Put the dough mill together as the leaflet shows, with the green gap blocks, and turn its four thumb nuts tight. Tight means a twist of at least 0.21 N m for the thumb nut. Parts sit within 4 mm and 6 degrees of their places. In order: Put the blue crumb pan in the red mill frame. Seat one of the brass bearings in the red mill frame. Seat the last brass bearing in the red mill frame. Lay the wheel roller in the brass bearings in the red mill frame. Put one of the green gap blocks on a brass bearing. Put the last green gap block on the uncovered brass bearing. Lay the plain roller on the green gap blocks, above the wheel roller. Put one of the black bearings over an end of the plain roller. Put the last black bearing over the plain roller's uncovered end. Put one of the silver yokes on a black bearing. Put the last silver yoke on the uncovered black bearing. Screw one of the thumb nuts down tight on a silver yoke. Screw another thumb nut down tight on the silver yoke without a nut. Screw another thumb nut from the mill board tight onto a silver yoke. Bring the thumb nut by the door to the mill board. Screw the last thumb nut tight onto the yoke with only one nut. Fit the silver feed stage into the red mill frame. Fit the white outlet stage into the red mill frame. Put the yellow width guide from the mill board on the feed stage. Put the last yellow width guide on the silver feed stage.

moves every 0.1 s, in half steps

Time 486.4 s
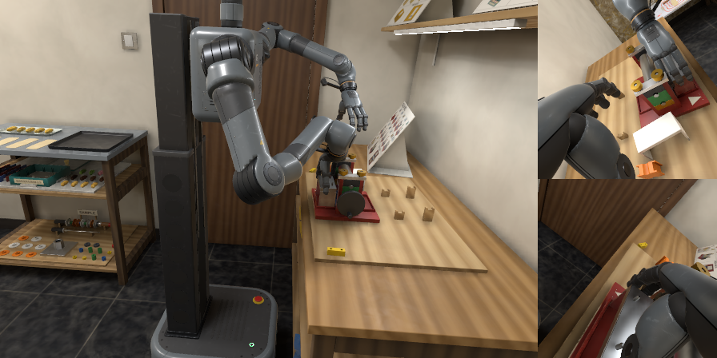C521 R551610523498600500503500600096t517484620i530611621m506609624r482608621e499571430 L578575583499600500481500598096t517536607i532371606m506371609r480376608e503495647

Rt499504501i500495502m500497500r501497501 L500502498500504500500t500495503i499505505m500505504r500501502
Rt500501500i500499500m500500501r500500501 L501506496500512500500t500493506i499509508m500505504r500502503
R500498500t500499499i500501499m500501499r500501499 L502510490500524500500t500493507m500505504
Rt500498499i500501499m500501499r500501499 L503516486500536500500m500504504r500504504
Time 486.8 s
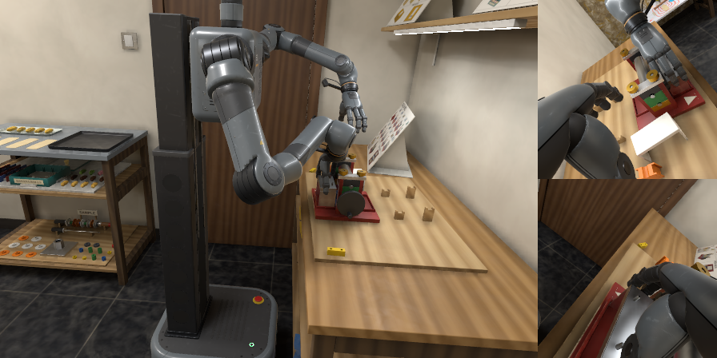C521 R551609523498600501503500600096t517483619i530612620m506610624r482610621e499571430 L578576582500600500490500599096t517531612i531378613m506375612r480376610e506498647

R496496499t500498499i500502499m500502498r500502498 L502522480500546500500t500497503i500502502m500504504
R492494500t500497498i500503498m500503498r500503498e491504502 L503526478500554500500i500501501m500500499r500503502
R484494501t500497498m500503498r500503498 L503528476502558500500t499492505i500505503m500501500
R473490501t500498499i500501500m500504498r500504497 L503528476502558500500t500499501i500501501
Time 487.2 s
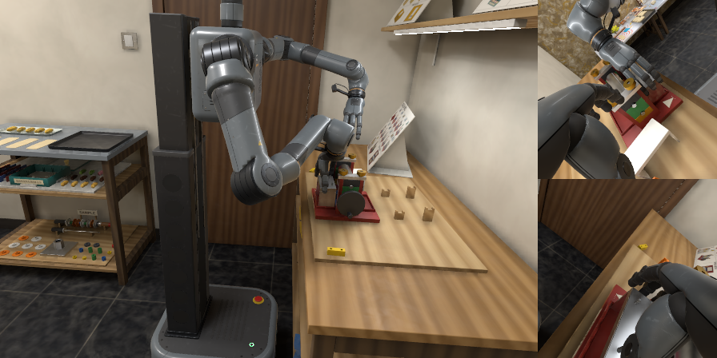C521 R549608523498600501503499600096t517479617i530614618m506613622r481612618e498572431 L579582577500600500528500596096t517527616i531381615m506377614r481380613e517508644

R475482501 L503528476500558500500t500497501i500503501m500503502
R485472501i500499501r500502499 L503528476500558500500t500491504i500505502m500506503e556540467
R496454499t500501500 L503528476500558498500t500500499i500499500m500502502r500501501e555536462
R500434500 L505528477500558498500t500504497i500496498m500499500r500499500e554534458
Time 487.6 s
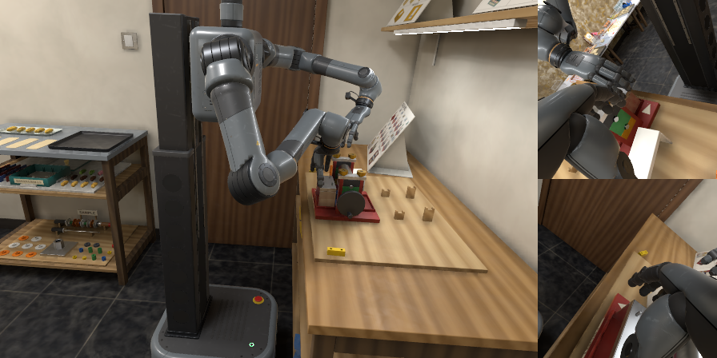C521 R546602523498600501503500600096t517479617i530614619m506615620r481615617e497571429 L579587572500600500567500575096t517520619i530385617m506382617r481380613e529517638

R503422495 L503528476502558500500t500508496e550532457
R505418487500502500500 L503528476502558500500r500500499e548526455
R514430464500504500500 L503528476500558498500
R528448436500508500500 L503528476500556498500
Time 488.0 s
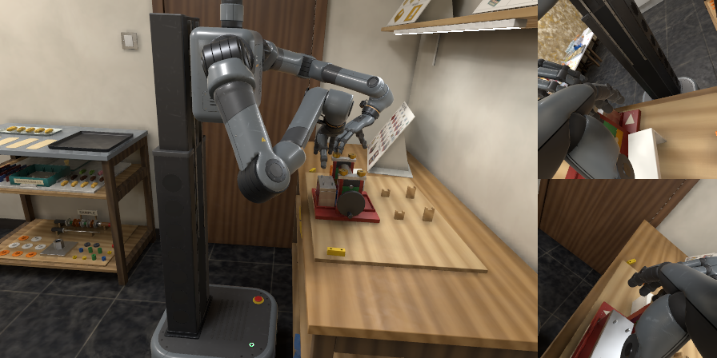C521 R548586520498600501505499600096t517479617i530614619m506615620r481615617e502568427 L580594567500600500592500539096t517527615i531380615m506379616r481380612e539524628

R539468410500512500500 L502536480500548500500
R546478395500514500500 L503546486500534500500
R550480390498514500500e465476462 L503552495502518500500
R550482390498514500500e468478469 L502546498502508498500
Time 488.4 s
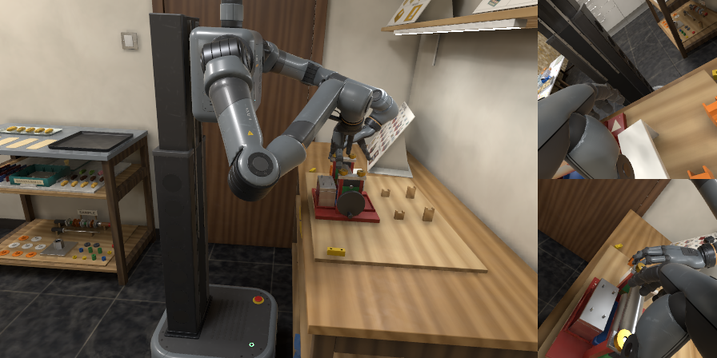C521 R557580498499600501514499599096t517479617i530614619m506615620r481615617e496563418 L581603564500600500599501513096t517527615i531380615m506379616r481380612e544529620

R550482390498516500500e474478470 L502530502500502498500
R550482388498516500500 L500514500
R547482393498514500500 L500502500
R543484401498512500500
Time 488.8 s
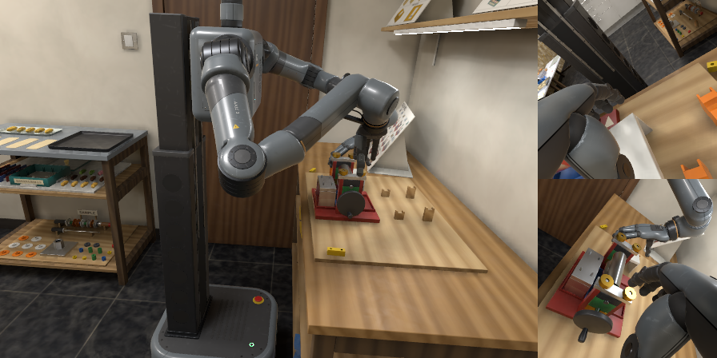C521 R568576475499600500525500597096t517479617i530614619m506615620r481615617e491558412 L581607564500600500599500512096t517527615i531380615m506379616r481380612e544531619

R535486420500510500500
R524490446500508500500
R515494468
R507498487498502500500
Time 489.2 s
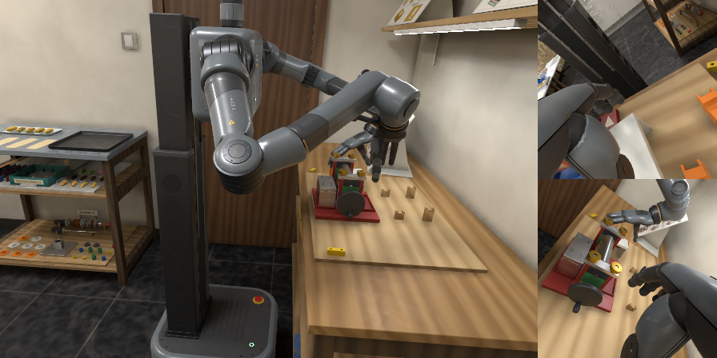C521 R573574462499600501531499595096t517479617i530614619m506615620r481615617e491555410 L581607564500600500599500512096t517527615i531380615m506379616r481380612e544531619

hold
hold
L500512500t500498500i500503502m500502502r500501501
L500526500t500496501i499505503m500504503r500503503
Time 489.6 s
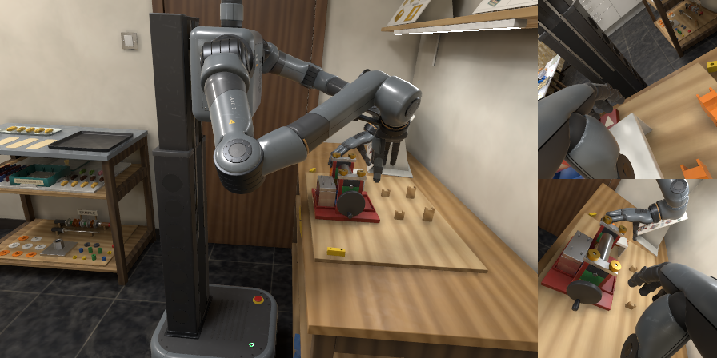C521 R574574461500600500531500595096t517479617i530614619m506615620r481615617e491555410 L581608564500600500599500512096t517527616i531381615m506379616r481380612e544532619

L498532500t500496501i499505503m500505503
L498530498t500498502i500501501m500501501r500504503
L500522498t500490504i500505502m500503501
L502514500t500499500i500499500m500499500
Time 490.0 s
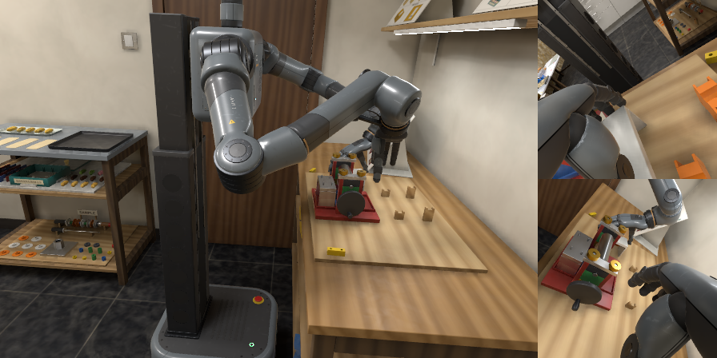C521 R574574462500600500531500595096t517479617i530614619m506615620r481615617e491555410 L581614564500600500599500512096t517520619i530385618m506383619r481384616e544535617

Li500500501m500501501
Li500499500
hold
hold
Lt500494503i499505503m500505503r500505503
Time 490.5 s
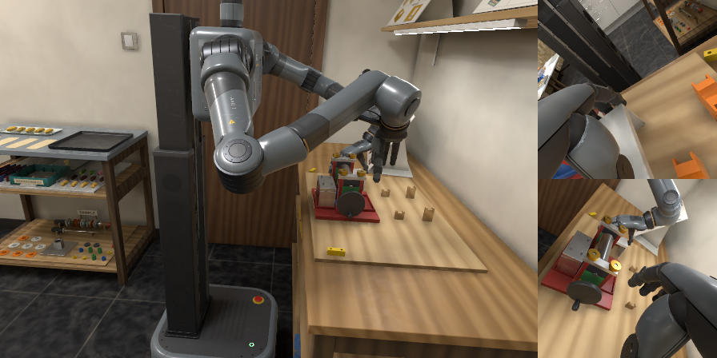C521 R574574462500600500531500595096t517479617i530614619m506615620r481615617e491555410 L581615564500600500599500512096t517522617i530385618m506384620r481385616e544535617

hold
Li500501500m500505503r500505503
Lt500505498i500499499m500505503r500505503
Lt500506497m500505502r500505502
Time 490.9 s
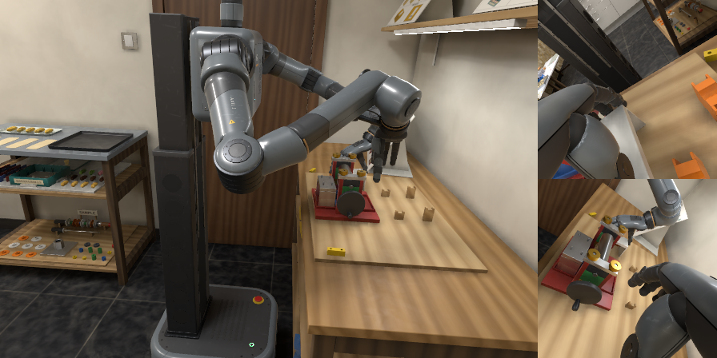C521 R574574462500600500531500595096t517479617i530614619m506615620r481615617e491555410 L581614564500600500599500512096t517521618i530387619m506390624r482390620e544535617

Lm500501500r500501500
Lt500497501i500503501m500501499r500501500
Lt500491504i500506503m500502500
Lt500488505i500507503m500503501
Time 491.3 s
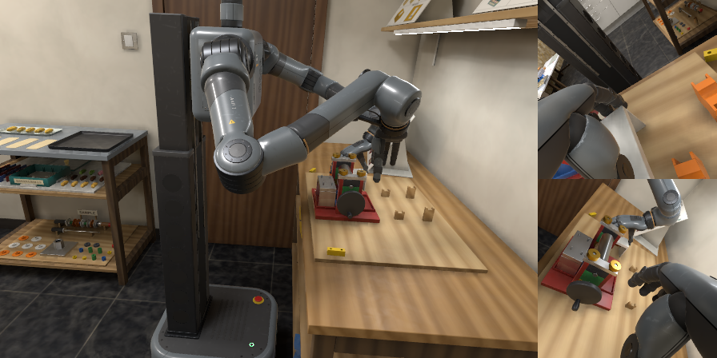C521 R574574462500600500531500595096t517479617i530614619m506615620r481615617e491555410 L581614564500600500599500512096t517520618i530390621m506392623r482392620e544535617

L498500500m500503501
Lt500488503i500507503m500507502r500502501
Li500507503
Li500508503r500503501
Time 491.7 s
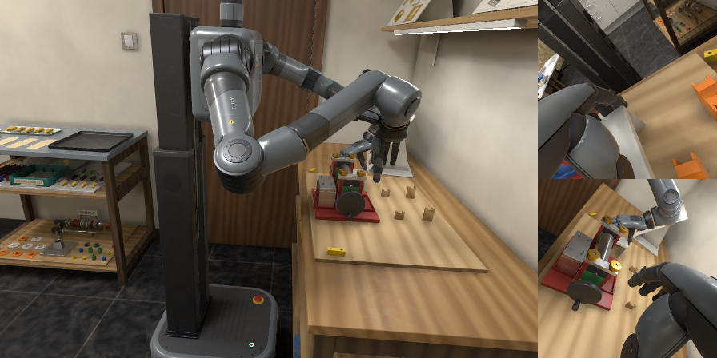C521 R574574461500600500531500595096t517479617i530614619m506615620r481615617e491555410 L581614564500600500599500512096t518516620i530389621m506391624r482391620e544535617

Lt499492502i499510504m500509501r500505501
hold
L500500500
L500494500
L500484500t498492502i499511504r500503501
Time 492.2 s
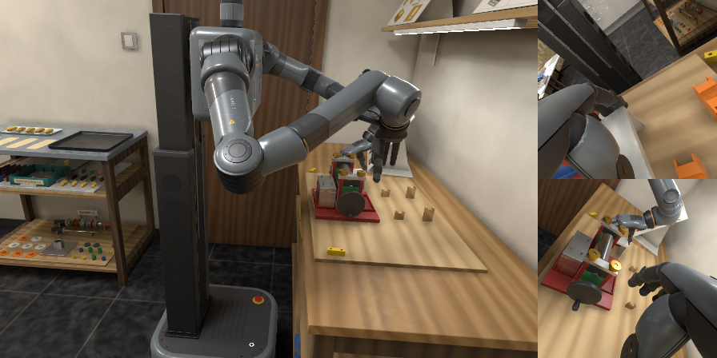C521 R574574462500600500531500595096t517479617i530614619m506615620r481615617e491555410 L581613564500600500599500512096t518517620i530389621m506392624r482391620e544535617

L500470500
L500448500
L500422500e500460518
L498400500e502452519
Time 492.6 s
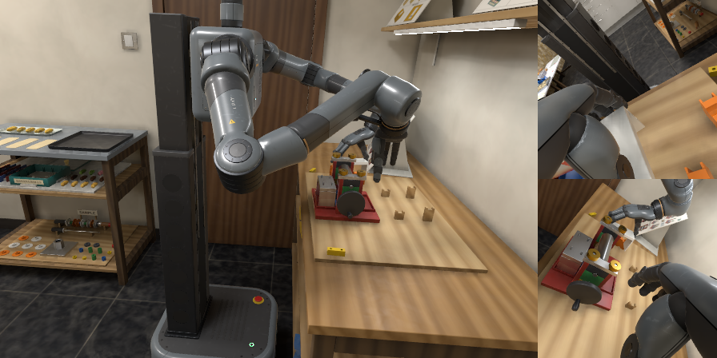C521 R574574462500600500531500595096t517479617i530614619m506615620r481615617e491555410 L581600564501600500599499512096t517517620i530389621m506392624r482391620e544530620

L498384498e497448522
L500380498e499452516
L502378498500498502500e500450512
L507392495500494502500t498493501r501504501e503456505
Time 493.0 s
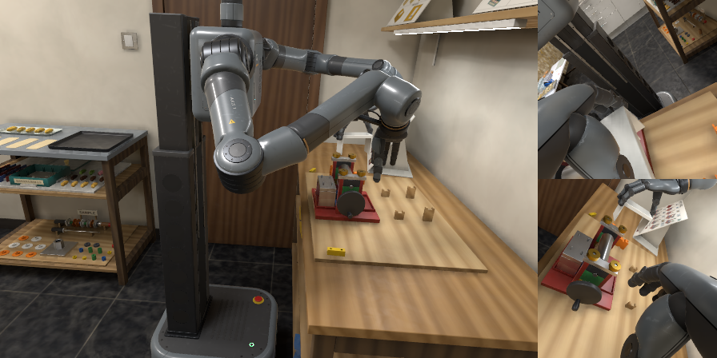C521 R574574462500600500531500595096t517479617i530614619m506615620r481615617e491555410 L582575564501600500599499513096t517517620i530389621m506392624r482391620e543519624

L519414490500488502500e509466494
L537448481500478502500
R500500500 L555486471500466502500
L569520461500456502500
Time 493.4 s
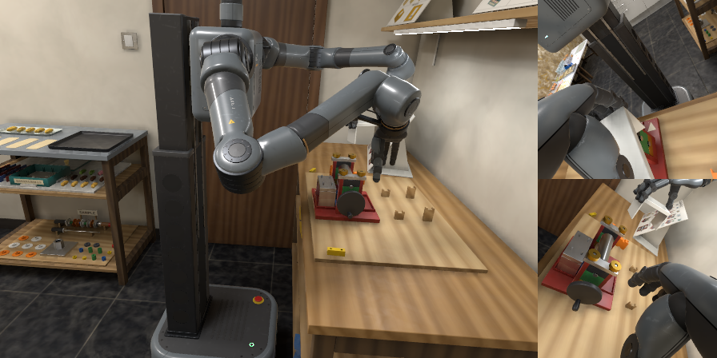C521 R573574462500600500531500595096t517479617i530614619m506615620r481615617e491555410 L590567559500600500595500533096t517517619i530389621m506392624r482391620e547515620

L581542456500448500500
L576554450498444500500
L560558445498442498500
L535558442500442498500e506524483
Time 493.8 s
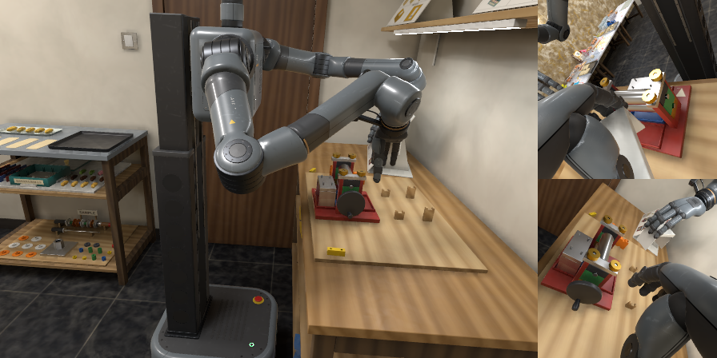C521 R574574462500600500531500595096t517479617i530614619m506615620r481615617e491555410 L605578548499600500573500568096t517517619i530390621m506392624r482391620e552521611

L509558438500442498500e493522505
L483560433500440498500e483524523
L459560432500440498500
L441556430498444498500
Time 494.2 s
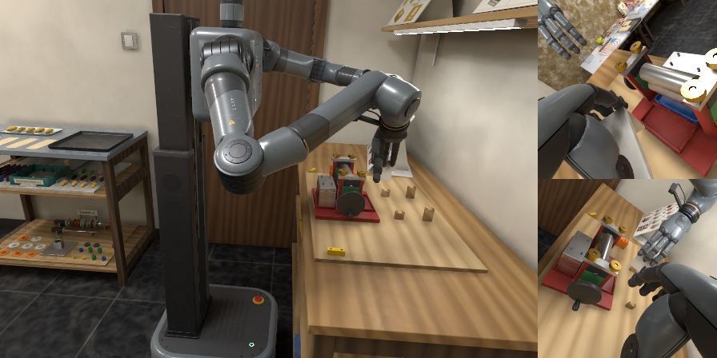C521 R574574462500600500531500595096t517479617i530614619m506615620r481615617e491555410 L600591533500600502538499593096t517517619i530390621m506392624r482391620e550525613

L434552433498448500500
L439548440498456500500
L451544453498464500500t498494502i500509503r501505502
L466540468498476500500
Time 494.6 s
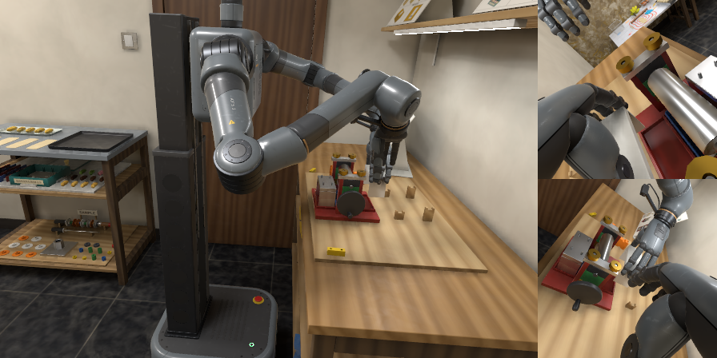C521 R573574462500600500531500595096t517479617i530614619m506615620r481615617e491555410 L588600522499600501508499600096t517518619i529390622m506393624r482392620e546529618

L481538484498488500500
L491530494
hold
hold
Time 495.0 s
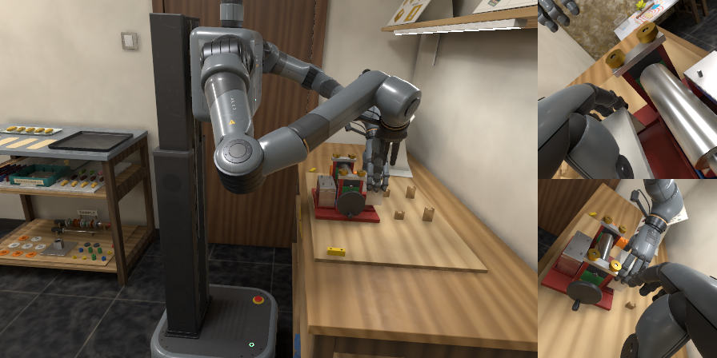C521 R574574462500600500531500595096t517479617i530614619m506615620r481615617e491555410 L587605520500600500505500600096t516518619i529391622m506393624r482392621e545532618

Li500507502m500507501r501506502
hold
L494500499
L484502497499500504500
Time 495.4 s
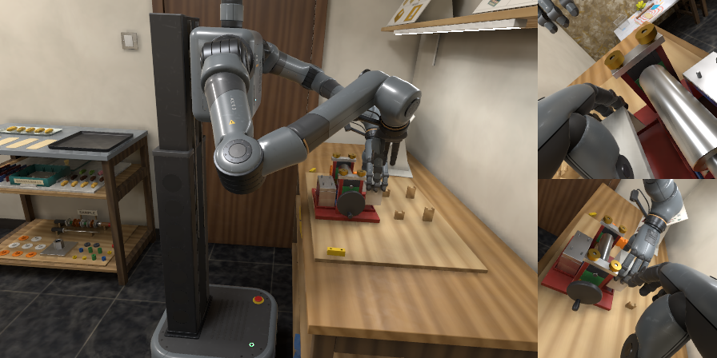C521 R573574462500600500531500595096t517479617i530614619m506615620r481615617e491555410 L586605520499600500505500600096t517518619i529391621m506393624r482392621e545532618

L476504497501502506500
L474504499
L480504500500500502500
hold
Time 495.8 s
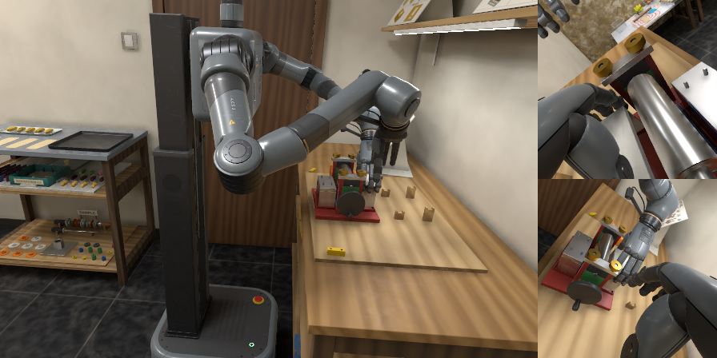C521 R573574462500600500531500595096t517479617i530614619m506615620r481615617e491555410 L581606520496600500506500600096t517518619i529391621m506393624r482392621e544533619

hold
hold
L500500500500500498500
L500502500501502494500t500493501i500506502r500507502
L500508500
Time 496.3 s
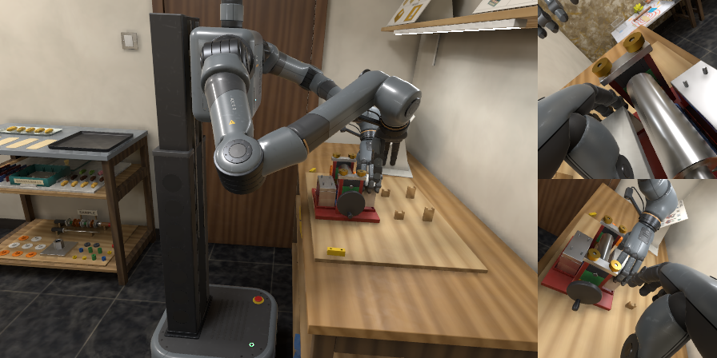C521 R573574462500600500531500595096t517479617i530614619m506615620r481615617e491555410 L581606520498600500506500600096t517518619i529391621m506392624r482392621e543533619

L500510500
L500512500
L500512500e500498500
L500510500
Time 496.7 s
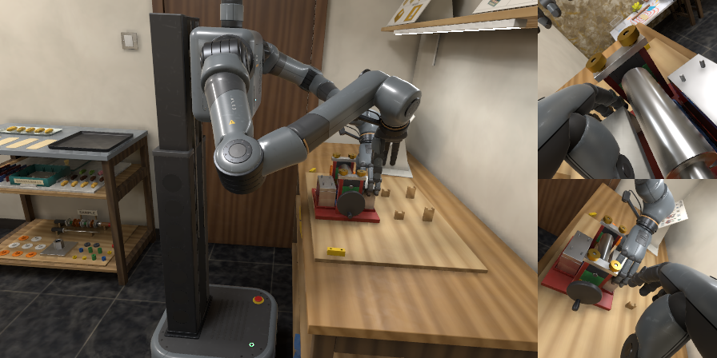C521 R573574462500600500531500595096t517479617i530614619m506615620r481615617e491555410 L581609520499600500507500600096t518517619i529391621m506393624r482393621e544534618

L500510502
Lt497494502i500507503
hold
hold
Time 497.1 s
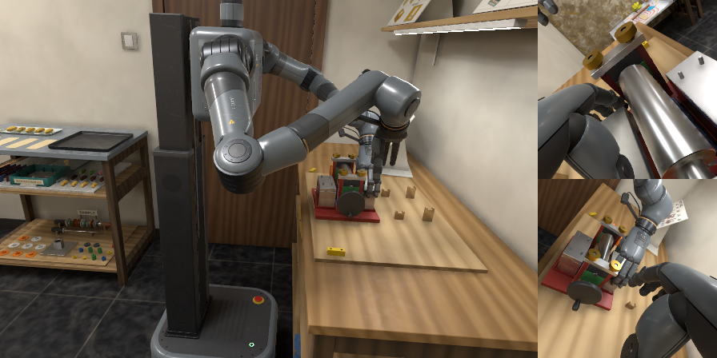C521 R573574462500600500531500595096t517479617i530614619m506615620r481615617e491555410 L581610520499600500507500600096t517518619i529390621m506393624r482393621e544534618

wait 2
Rt500501501i500499501m500499500r500498500
Rt500503502i500496502m500497501r502477503
Rt500506504i499494504m500494503r505445492
Rt500507504i499493504m500493504r505431463
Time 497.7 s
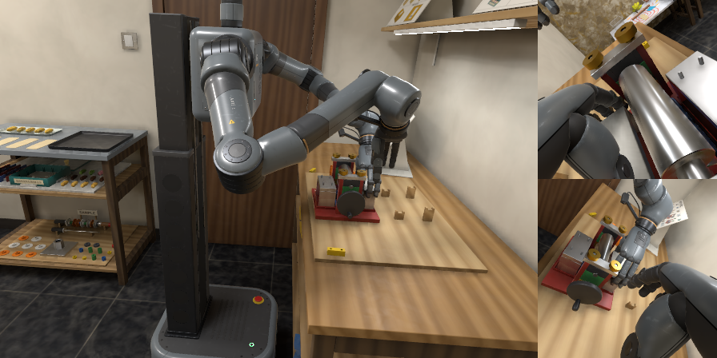C521 R573574462500600500531500595096t517482619i530611621m506613622r484589619e491555410 L581610520499600500507500600096t517518619i530390621m506393624r482393621e544534618

Rr503452452
Rr501480460 Li500507502
Rr500497482
Rr500499494
